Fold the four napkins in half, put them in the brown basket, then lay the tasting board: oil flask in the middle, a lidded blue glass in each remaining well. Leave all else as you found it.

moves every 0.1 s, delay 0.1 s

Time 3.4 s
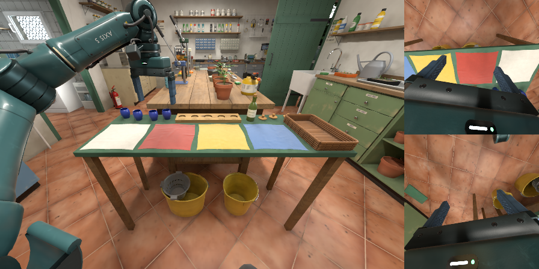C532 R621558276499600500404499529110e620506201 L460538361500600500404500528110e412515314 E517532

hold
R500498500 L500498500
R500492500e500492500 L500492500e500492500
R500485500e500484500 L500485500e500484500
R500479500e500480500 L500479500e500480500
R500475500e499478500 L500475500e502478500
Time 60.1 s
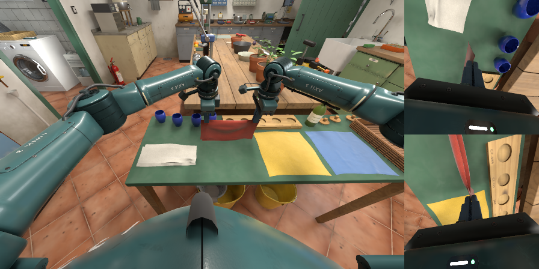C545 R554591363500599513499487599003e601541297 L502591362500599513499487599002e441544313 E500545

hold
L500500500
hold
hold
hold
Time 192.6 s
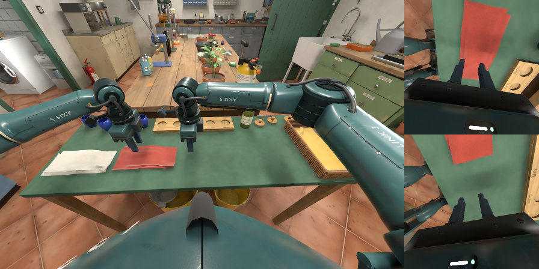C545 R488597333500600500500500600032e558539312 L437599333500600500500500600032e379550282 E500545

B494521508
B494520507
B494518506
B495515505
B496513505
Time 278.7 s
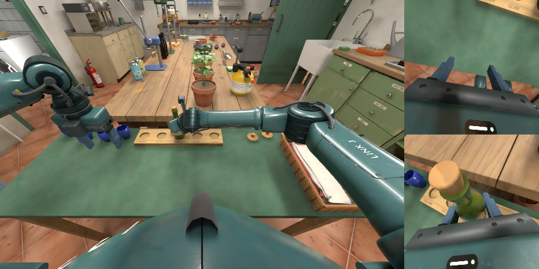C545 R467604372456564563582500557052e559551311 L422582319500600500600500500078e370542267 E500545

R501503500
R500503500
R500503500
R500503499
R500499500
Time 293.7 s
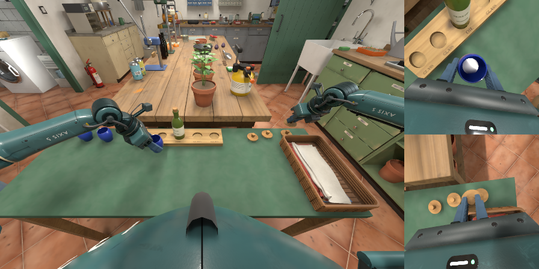C545 R598597371494587550599500511017e623539272 L456604338534591525557501418057e379557279 E500545

R481499498500494500497 L534499497
R481499498500494500497e498497504 L534499499
R481500498500494500500e499497504 L534500501
R481500498500494500500e498499504 L535500504
R481500498500494500500e497500504 L536501507
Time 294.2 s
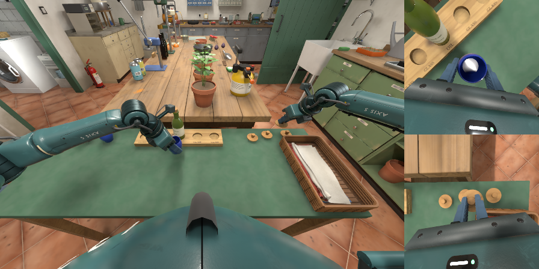C545 R587597370489587548597500522017e622539274 L476604338534591525557501418057e391561291 E500545

R482499498500495500500e497499504 L536500509
R481500498500495500500e497499505 L536500511
R481501498500494500497 L534500513500500499500
R481501498500494500497 L533501514
R481500498500495500500 L530502514
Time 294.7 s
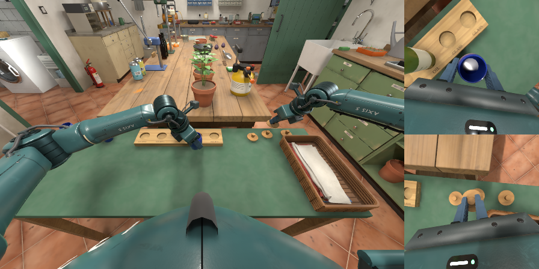C545 R577597369484587547595500533017e620538277 L495605345535591524557500418057e408563301 E500545

R482500498500495500497 L527501515500500500500
R483500498500495500497 L523501516
R482500499500494501500 L520503517500500500497
R483499499500494500500 L518505519501500500497
R485499499500496500500 L515506520501500500497
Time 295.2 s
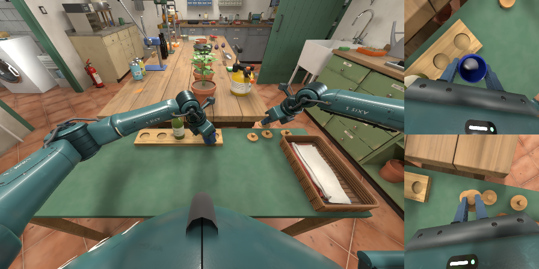C545 R567597368479587545591500542017e618539280 L508606354534591524557500418057e422563307 E500545

R486500499500496500497 L513507521500500500497
R488500499500496500497 L510507520500500499497
R489500499500497500500 L509507519501500499497
R491500499500497500500 L507505516501500500497
R493500499500498500497 L505504513
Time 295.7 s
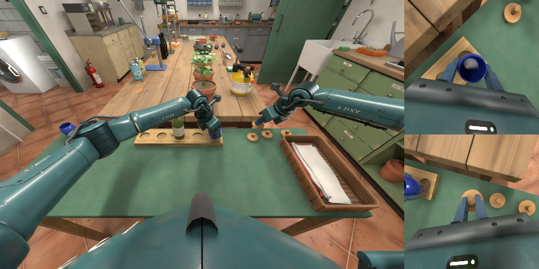C545 R561597367476587544588500548017e616539282 L513610365535591524557500418057e433563309 E500545

R495500500500499500500 L503503509500500500497
R497500500500499500497 L502502506500500500497
R499500500500499500497 L501501504500499500497
hold
R500500500
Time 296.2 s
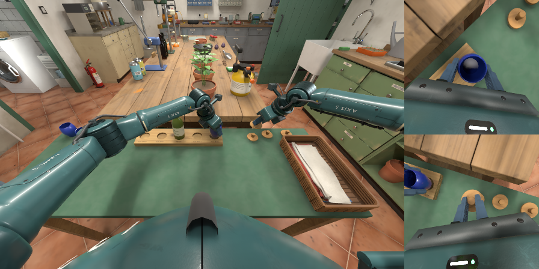C545 R559597367475587543587500550017e616539283 L514611368534591524557500418057e436562309 E500545

R500500500500500500497
R500500500500500500497
R500500500500500500497 L498500500
R500500500500500500497 L497500500
R500500500500500500497 L498501500
R500500500500500500497 L499503500
R500500500500500500497 L500504500
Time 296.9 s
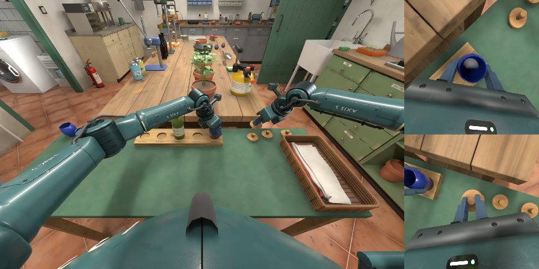C545 R559597367475587543587500550017e616539283 L513612368534591524557500418057e435563309 E500545

L500504500
L500504500
L500505500
L500504500
L500504500
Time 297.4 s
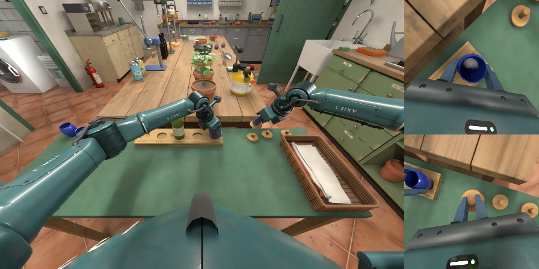C545 R559597367475587543587500550017e616539283 L513614368534591524557500418057e435564309 E500545

L500504500
L500504500
L500503500
L500504500
hold
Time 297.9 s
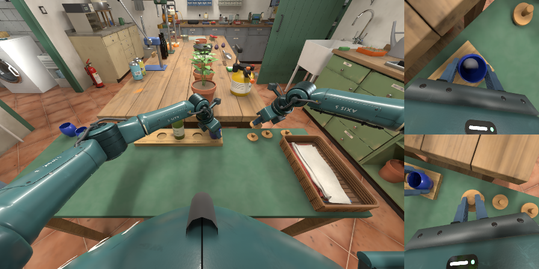C545 R559597367475587543587500550017e616539283 L513616368534591524557500418057e436565308 E500545

L500500500
hold
hold
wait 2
L500500500500500500497
L500500500500500500521
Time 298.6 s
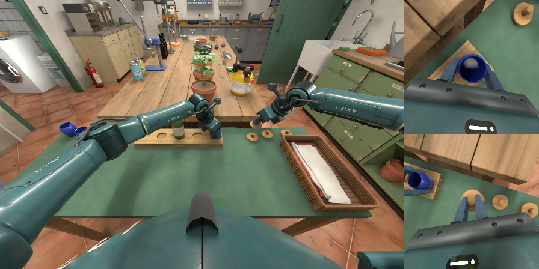C545 R559597367475587543587500550017e616539283 L513616368534591524557500418057e436564308 E500545

hold
hold
hold
hold
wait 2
L499498500
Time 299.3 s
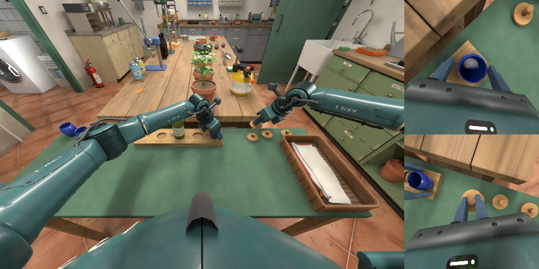C545 R559597367475587543587500550017e616539283 L513616368534591524557500418078e436564308 E500545

L499495500
L499491499
L498487499
L496484498
L496482497
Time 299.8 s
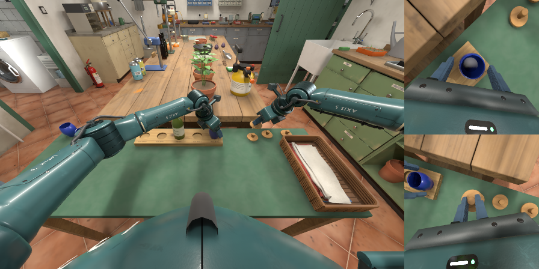C545 R559597367475587543587500550017e616539283 L512609367534591524557500418078e434562309 E500545

L495480496
L494480492500501501500
L491481486499502501500
L489481479498503502500
R499500500 L486483473498503502500
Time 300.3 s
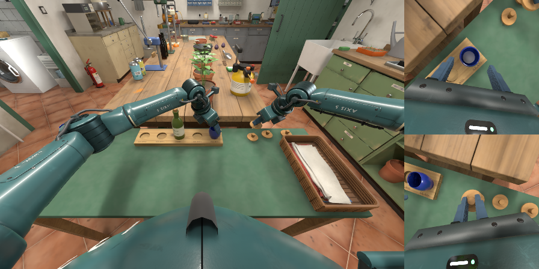C545 R559597367475587543587500550017e616539283 L508599361533592523555501417078e427558309 E500545

L484485471498503502500
R498500500 L481490473498504503500
R497500500 L478494476498505503500
R495500500 L473496479498505503500
R494499500 L469497480498505504500
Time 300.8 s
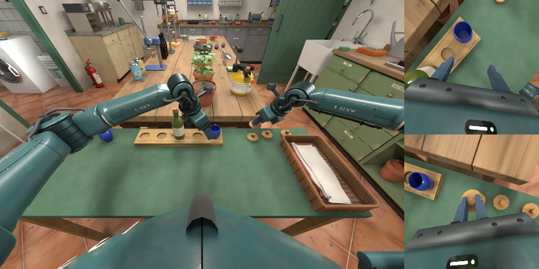C545 R558597367475587543587500550017e615539284 L497594347530594518549501413078e413556306 E500545

R494499500 L465498481498506504500
R493500500 L463498483498506503500
R492500500 L461499485498506503500
R492500500 L460499487498506504500
R492500500 L460500490498505504500
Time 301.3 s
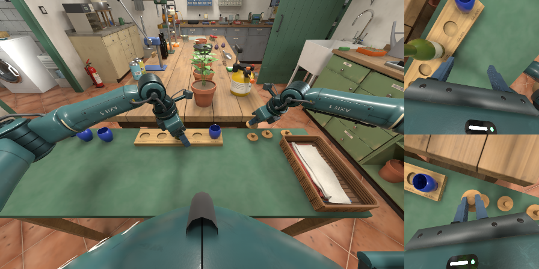C545 R554597367476587543587500550017e614539286 L476593338526596512539501408078e397554297 E500545

R492500500 L461500493498505504500
R491499500 L462500497498505503500
R491499500 L462501500498505503500
R491500501 L462501503499505504500
R492500501 L463501504499505504500
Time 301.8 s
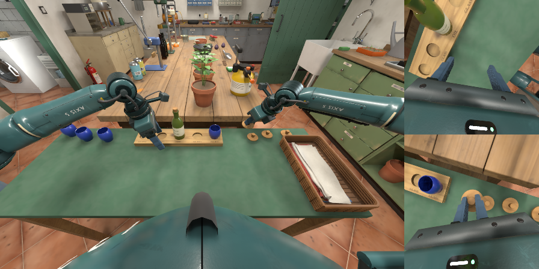C545 R549597368476587543587500550017e612539288 L455593337521598507530501404078e385552288 E500545

R492500500 L462501506499505504500
R491500500 L461502507499505503500
R491500500 L462502508499504503500
R492500500 L462502509499504504500
R492500500 L462502510500505504500
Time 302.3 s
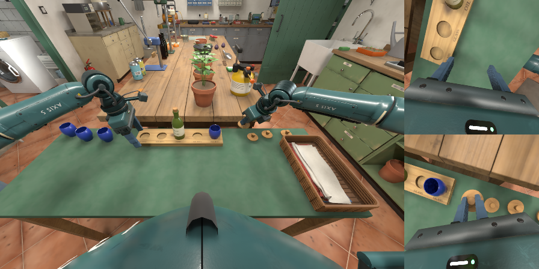C545 R544597368476587543587500550017e609539290 L434594340515599503521500402078e379550281 E500545

R492500500 L462502511500505503500
R491499500 L462502511499504503500
R491499500 L464503512499504504500
R492500501 L465503512500505504500
R492500501 L465503512500505504500
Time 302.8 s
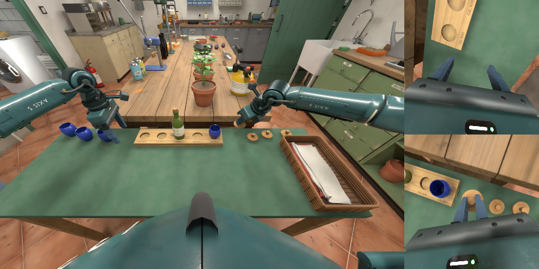C545 R540597368476587543587500550017e607539293 L413595347509600501512500401078e377549279 E500545

R491500500 L465503514500504503500
R491500500 L467504517500503503500
R492500500 L468505519500503503500
R492500500 L471506519500503503500
R492499500e496497504 L472507518501503503500
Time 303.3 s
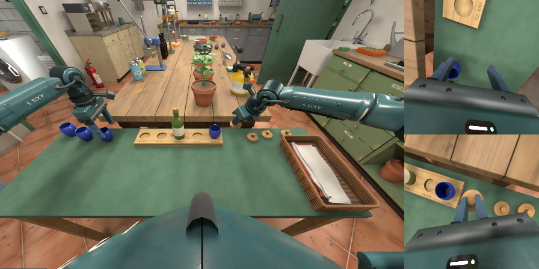C545 R535597368476587543587500550017e604539295 L395598356504600499505499400078e380548282 E500545

R492499500e495497504 L475508518501503502500
R493500500e496497503 L478508516500503502500
R494501500 L482508513500502502500
R494499501 L485508510501502502500
R494499500 L488509508
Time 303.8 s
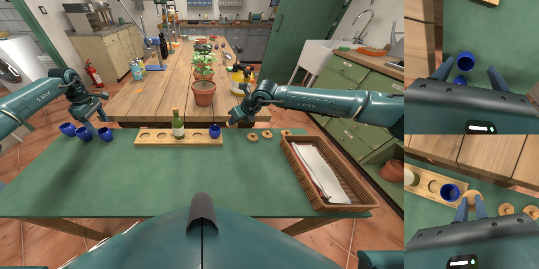C545 R531597368476587543587500550017e602538297 L383602364501600500500500400078e385549289 E500545

R496500500 L491510506
R497500500 L495509504
R498500500 L496507502
L498504501
hold
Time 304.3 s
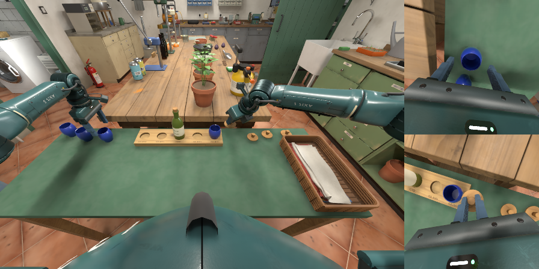C545 R530597368476587543587500550017e601538297 L380606365500600500499500400078e387550291 E500545

L500500501
hold
hold
R498500500 L500501500
R496500500 L500503500
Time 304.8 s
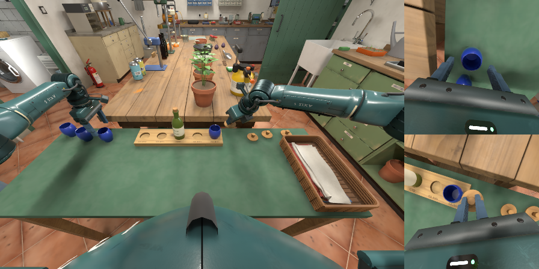C545 R529597368476587543587500550017e601538298 L380606366500600500499500400078e387550291 E500545

R493500500 L500505500
R491500500 L500507500
R489500500 L500508500
R488501500 L500509499
R488501500 L501510499
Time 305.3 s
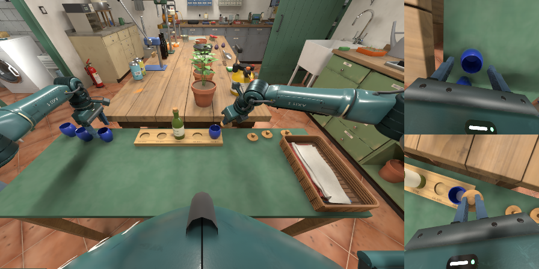C545 R524597368476587543587500550017e597538300 L380610366500600500499500400078e388551291 E500545

R488501500 L500510500
R488501499 L500509500
R488501500 L500509500
R488501500 L500509500500499500500
R488502500 L501509500
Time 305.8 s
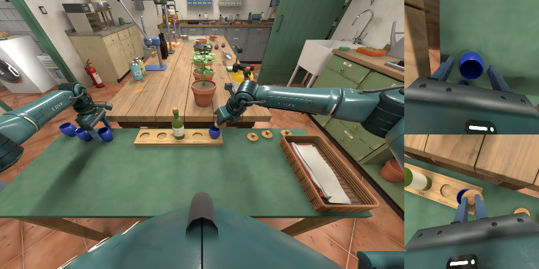C545 R518597368476587543587499550017e592539303 L380616365500600500500500400078e389553291 E500545

R489503500 L501509500
R490502500 L500508500
R493502500 L500505500
R495501500 L500503500
L500502500
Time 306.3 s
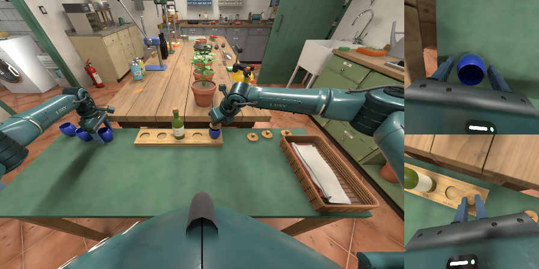C545 R513598368476587543587500550017e589540305 L380619365500600500500500400078e389555291 E500545

hold
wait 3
R501501499
R502502499
R501503500
R500503500
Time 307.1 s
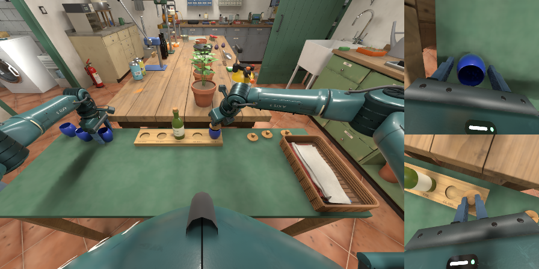C545 R513599368476587543587500550017e589540304 L380619365500600500500500400078e389555291 E500545

R500504500
R500504500
R500504500
R500503500
R500503500
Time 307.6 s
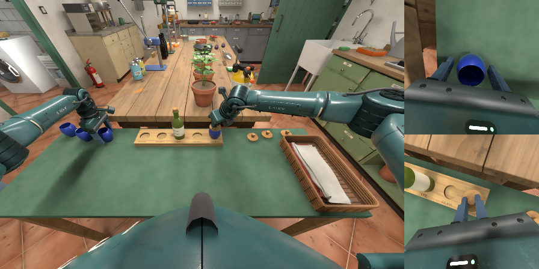C545 R513601368476587543587499550017e589541305 L380619365500600500500500400078e389555291 E500545

R500504500
R500504500
R500503500
R500500500
hold
R500500500
hold
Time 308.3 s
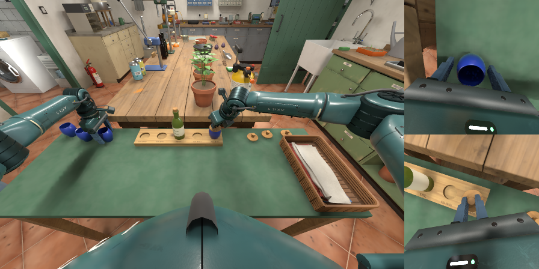C545 R513602368476587543587499550017e589541305 L380619365500600500500500400078e389555291 E500545

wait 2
R500500500500500500519 L500500500500500500497
hold
L500500500500500500497
hold
L500500500500500500497
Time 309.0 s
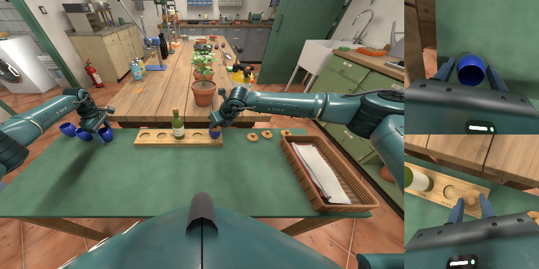C545 R513602368476587543587499550036e589541305 L380619365500600500500500400072e389555291 E500545

hold
L500500500500500500497
hold
L500500500500500500497
hold
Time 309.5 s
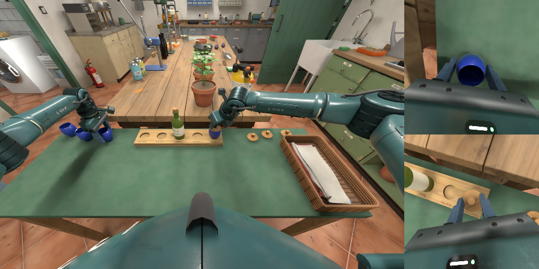C545 R513602368476587543587499550036e589541305 L380619365500600500500500400063e389555291 E500545

L500500500500500500497
hold
L500500500500500500497
hold
L500500500500500500497
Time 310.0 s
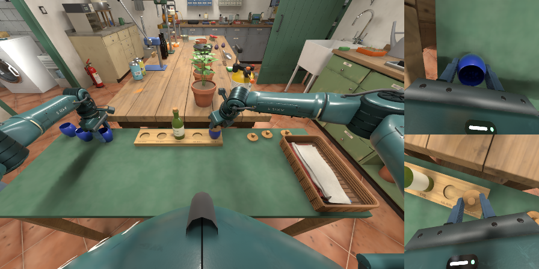C545 R513602368476587543587499550036e589541305 L380619365500600500500500400057e389555291 E500545

hold
L500500500500500500497
L500500500500500500497
L500500500500500500497
L500500500500500500497
L500500500500500500497
L500500500500500500497
L500500500500500500497
L500500500500500500497
L500500500500500500497
R500499499 L500499500500500500497
R500497499 L500498500500500500497
R501494498 L500494500500500500497
R501491496 L500490500500500500497
R502488495 L500487500
R503487495 L500485500
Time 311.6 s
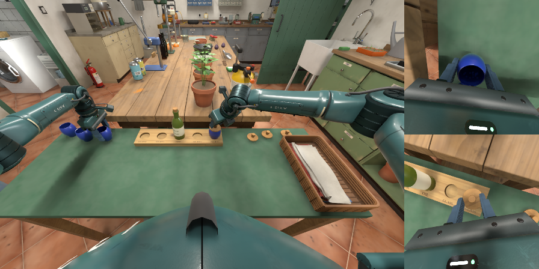C545 R514598366476587543587499550036e590540304 L380615365500600500500500400057e389553291 E500545

R507489496500501500500 L501486499
R511492498500503500500 L502488498
R517494499500505501500 L506490495
R524496500500506501500 L512491491
R530497500500506500500 L518491485500500500497
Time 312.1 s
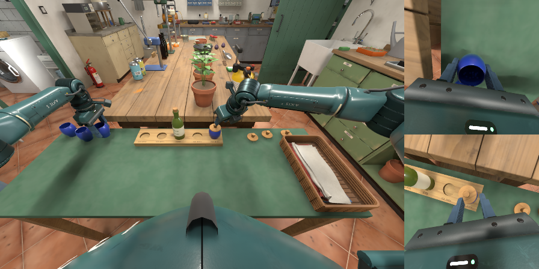C545 R522594365478586545590500544036e597538300 L383609363500600500500500400057e385551288 E500545

R533498500500506500500 L524491480500500500497
R533499500500506500500 L529493478500500500497
R531500500500506500500e516496487 L532495477499500499497
R530501501500506500500 L533496479499500499497
R529501501500506500500 L531497482499500500497
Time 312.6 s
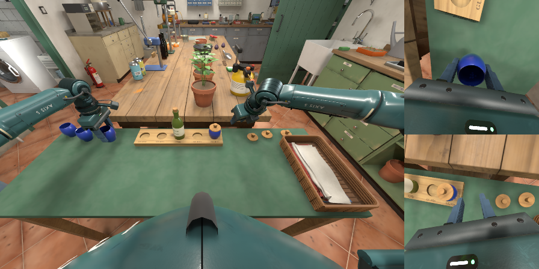C545 R539593365483586548594500533036e607537293 L399606352500600501500501400057e378551280 E500545

R530502501500506500500 L531499484499500500497
R530502502500506500500 L531499485500500499497
R530503502500506499500 L531499485500500499497
R530503502500506499500 L531498485
R530503502499506500500 L532499486499500500497
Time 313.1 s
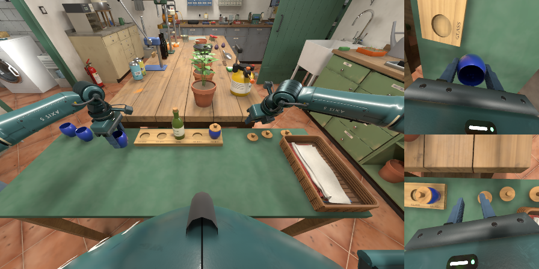C545 R557595366489586549598500521036e614538286 L418605343500600501500501400057e378552279 E500545

R529503502500506500500 L532499487499500500497
R529504503500506500500 L533499488500500500497
R529504503500505500500 L532499489500500500497
R529503503500505500500e508499491 L533500491500500500497
R529504503500506500500e507499491 L533500493500500500497
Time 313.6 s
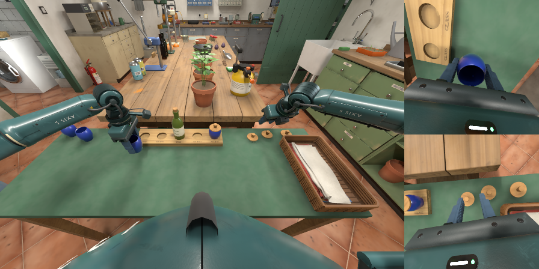C545 R572597367494587550599500512036e618539280 L434605337500600501500501400057e382554284 E500545

R529504503500506500500e506500492 L533499494499500499497
R529506504500506500500 L533499497499501499497
R528506505500505499500 L534499499500501500500
R528507505500505499500 L534500500
R528508506500505500500 L535501500
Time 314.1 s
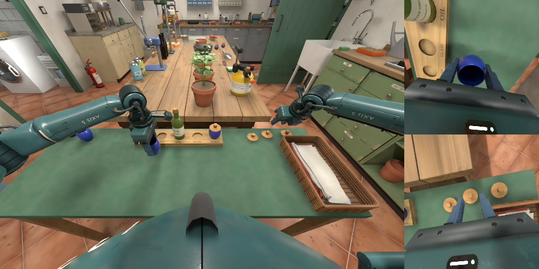C545 R588600370500587550600500501036e621540276 L453604335500600500500500400057e392556293 E500545

R527509506500505500500 L536501500
R525509506500505500500 L536501500
R522509505500505500500 L535501500
R519509505500504500500 L533501501
R517509505 L532501501
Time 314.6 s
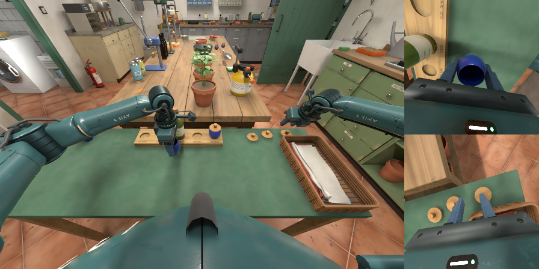C545 R601605373504587550600500492036e621542275 L472605336500600500500500400057e406558302 E500545

R514509504 L531502502
R510507503 L529502505
R507506502 L527502512
R505504501 L526502521
R503503501 L522502526
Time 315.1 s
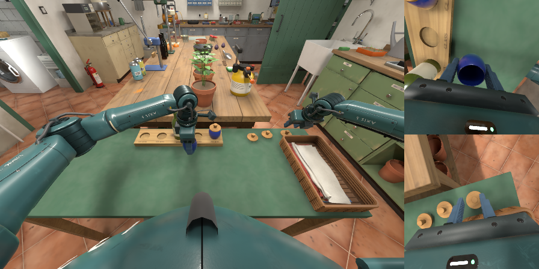C545 R606609374504587550600500492036e621544276 L488607341500600500500500400057e422559308 E500545

L515503528
L508504528
L502505526
L500505524
L499505522
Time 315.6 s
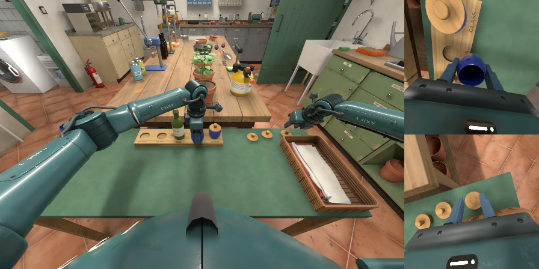C545 R606609374504587550600500492036e621544276 L492609356500600500500500400057e433557310 E500545

L499505521
L499505519
L499505516
L499504513
L500502509
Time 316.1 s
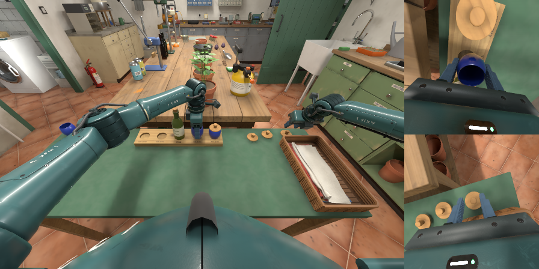C545 R606609374504587550600500492036e621544276 L492612365500600500500500400057e440555311 E500545

L500501506
L500501504
hold
hold
hold
hold
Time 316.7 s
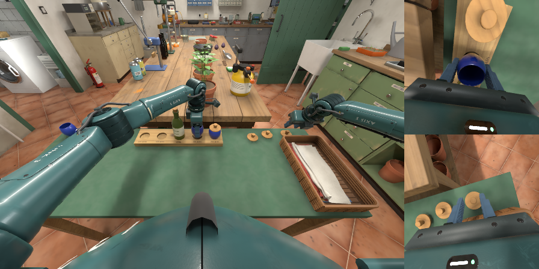C545 R606609374504587550600500492036e621544276 L492612367500600500500500400057e442555311 E500545

L499500500
L499501500
L500503500
L500504500
L500504500
L500503500
